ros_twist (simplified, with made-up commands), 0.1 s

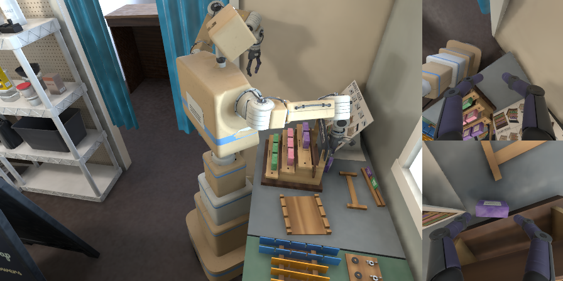R 473 -266 880, 0 0 -100, -88 -47 0, 79, tips 0 -48 147, 0 48 147. L 376 318 1136, -1 4 -100, 94 33 0, 34, tips 0 26 146, 0 -25 147. Base. Camera -405 -902 1813, 28 72 -64, 91 -42 -8

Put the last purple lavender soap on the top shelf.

right_twist: {linear: {x: -0.003, y: 0.002, z: 0.074}, angular: {x: 0.00, y: 0.01, z: 0.47}}
right_gripper: {position: 0.057}
right_thumb: {thumb_x: 0.000, thumb_y: 0.030, thumb_z: 0.000}
right_index: {index_x: 0.000, index_y: -0.035, index_z: 0.000}
left_twist: {linear: {x: 0.000, y: 0.000, z: 0.000}, angular: {x: 0.00, y: 0.00, z: 0.00}}
left_gripper: {position: 0.034}
left_thumb: {thumb_x: 0.000, thumb_y: 0.000, thumb_z: 0.000}
left_index: {index_x: 0.000, index_y: 0.000, index_z: 0.000}
cmd_vel: {linear: {x: 0.000, y: 0.000}, angular: {z: 0.00}}
